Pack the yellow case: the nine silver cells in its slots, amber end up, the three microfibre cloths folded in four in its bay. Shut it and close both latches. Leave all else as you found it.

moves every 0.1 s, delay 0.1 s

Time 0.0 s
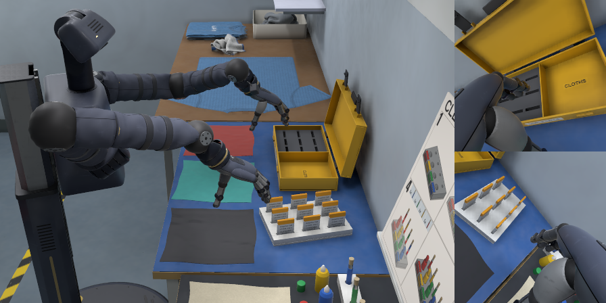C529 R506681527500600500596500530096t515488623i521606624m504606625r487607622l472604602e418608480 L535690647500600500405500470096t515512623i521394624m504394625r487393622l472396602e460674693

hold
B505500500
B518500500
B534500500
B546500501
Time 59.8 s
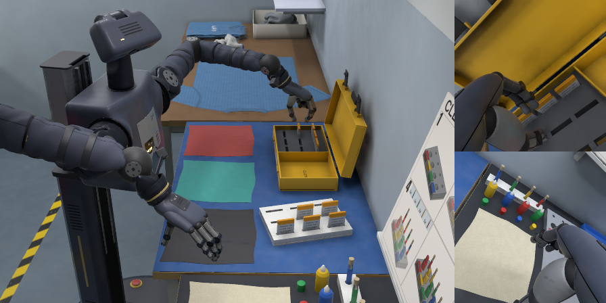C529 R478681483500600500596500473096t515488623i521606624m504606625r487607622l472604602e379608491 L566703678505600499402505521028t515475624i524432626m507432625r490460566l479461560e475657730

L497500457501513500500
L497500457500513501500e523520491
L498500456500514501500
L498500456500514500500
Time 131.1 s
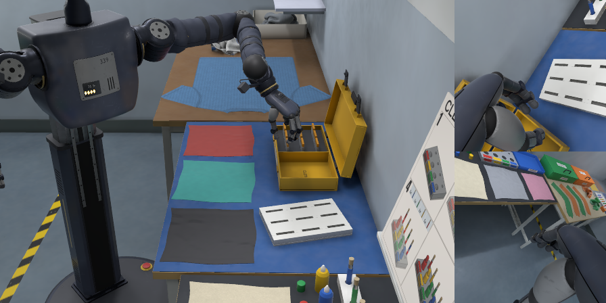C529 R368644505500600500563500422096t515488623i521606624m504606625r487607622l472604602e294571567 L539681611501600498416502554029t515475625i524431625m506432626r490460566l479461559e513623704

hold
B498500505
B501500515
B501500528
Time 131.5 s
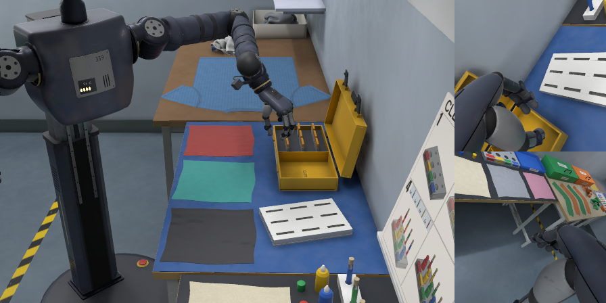C529 R371644504500600500564500423096t515488623i521606624m504606625r487607622l472604602e293571568 L539681613501600498415501553029t515475625i524431625m506432626r490460566l479461559e510623708

R500498502 L499499503 B500500539
R500498503 L499499504 B500500549
B500500558
L501501500 B500500565
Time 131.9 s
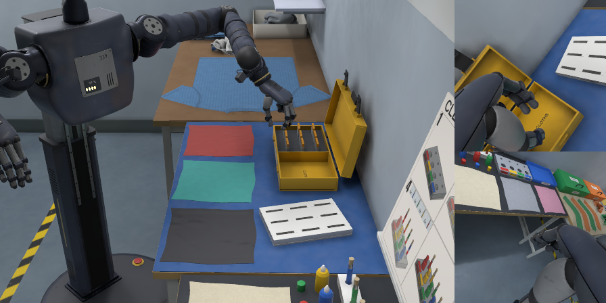C529 R390644504500600500574500433096t515488623i521606624m504606625r487607622l472604602e304571555 L540681636501600498408502540029t515475625i524431625m506432626r490460566l479461559e499623725

R502501499 B500500571
L500500501 B500500575
B500500578
B500500579
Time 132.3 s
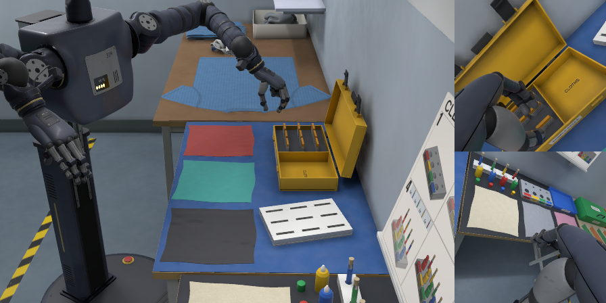C529 R424644508500600500589500454096t515488623i521606624m504606625r487607622l472604602e325571539 L536681674501600498401502516029t515475625i524431625m506432626r490460566l479461559e477622747

B500500579
B500500576
B500500572
B500500566
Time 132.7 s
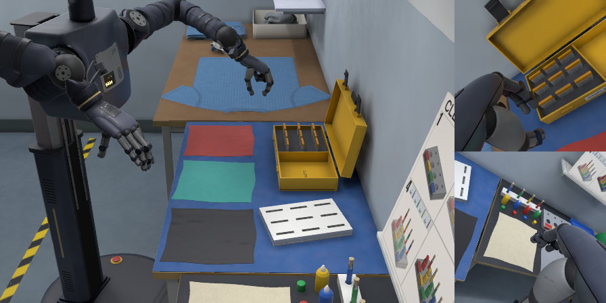C529 R452644519500600500597500474096t515488623i521606624m504606625r487607622l472604602e349571527 L525681706502600499400502494029t515475625i524431625m506432626r490460566l479461559e449622765

B500500559
B500500550
R499500499 B500500540
L500500499 B500500529
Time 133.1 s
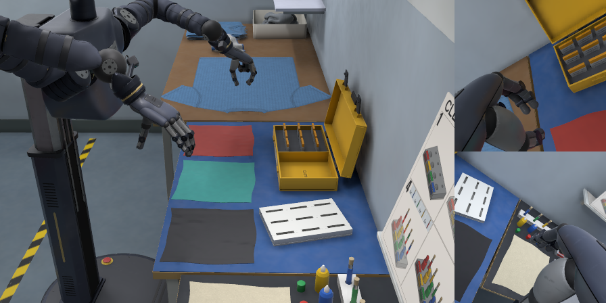C529 R468644530500600500599500488096t515488623i521606624m504606625r487607622l472604602e367571522 L514681725502600499402502480029t515475625i524431625m506432626r490460566l479461559e429622773

B500500517
R499500499 L501500498
hold
hold
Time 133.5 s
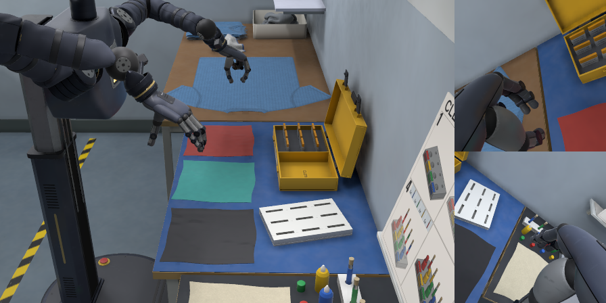C529 R470644531500600500600500490096t515488623i521606624m504606625r487607622l472604602e370571522 L512681727502600499402502478029t515475625i524431625m506432626r490460566l479461559e425623774

hold
hold
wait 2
Ri501500500r500489501l500498501
Ri502500500m501500500r500458494l502476507
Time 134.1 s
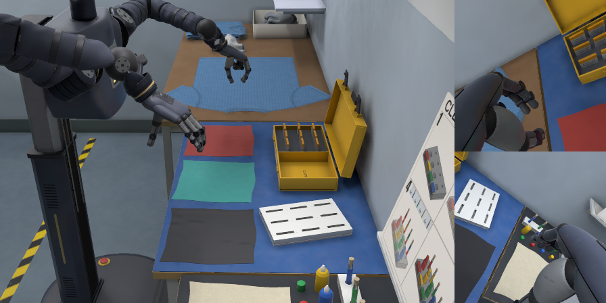C529 R469644531500600500600500490096t515488623i521606624m504606625r487606622l472604602e370571522 L512681727502600499402502478029t515475625i524431625m506432626r490460566l479461559e426623774

Rm502500500r502436467l506446496
Ri502500500m502500500r503448447l507438468
Rr502475456l504462454
Rr501496479l502488462
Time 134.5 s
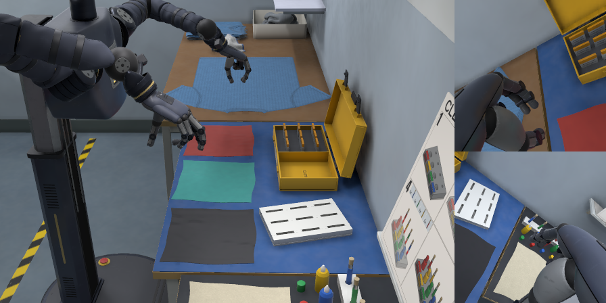C529 R469644531500600500600500490096t515488623i523605624m506606625r490540581l478542587e370571522 L512681727502600499402502478029t515475625i524431625m506432626r490460566l479461559e426623774

Rl500500484
Rr500501495l501500495
Rl500500498e499507495
Rr500500498e497518488
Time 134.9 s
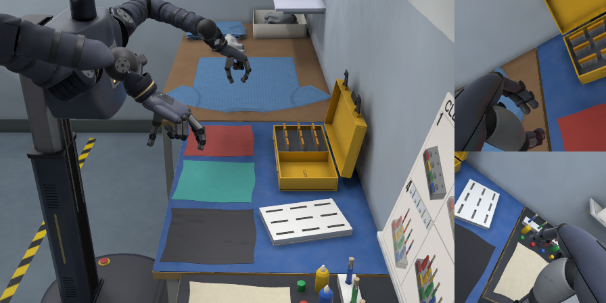C529 R469644531500600500600500490096t515488623i524605624m506606625r490540568l479539561e369572521 L512681727502600499402502478029t515475625i524431625m506432626r490460566l479461559e426623774

Rr500500499e496526483
Re497528483
R500501500t500504501i500493501m500496500r500501499e500526484 L500500499t500504500i500497500m500496500
R503507503t500512501i500485501m500488500e506517488 L499502496500501500500t500509500i500491500m500491500
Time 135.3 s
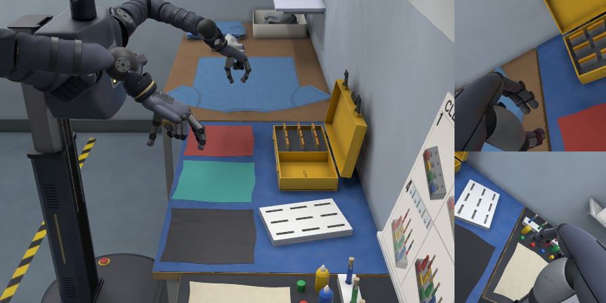C529 R469644531500600500600500490096t515488623i524605624m506606625r490540567l478539560e368583514 L512681726502600499402502478029t515475625i524431625m506432626r490460566l479461559e426623774

R507514507500499500500t500511501i500486501m500488500 L498505491500502500500i500492500
R511522511t500513500i500489500m500488500 L497508485500503500500
R515527513500498500500t500512500i500489500m500488500 L496510481500504500500
R517533515t500513500i500489500m500488500 L495512477500504501500
